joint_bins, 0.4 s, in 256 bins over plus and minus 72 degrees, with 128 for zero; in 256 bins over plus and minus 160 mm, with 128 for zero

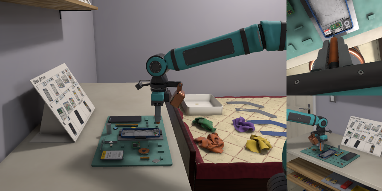R joints 16 -7 114 0 72 168, 559 -140 889, 0 0 -100, -7 -100 0, 15. Base. Camera 538 821 1274, 8 -95 -29, -100 -8 -1

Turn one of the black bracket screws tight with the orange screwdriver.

128 128 128 128 128 52 1 128 128 128
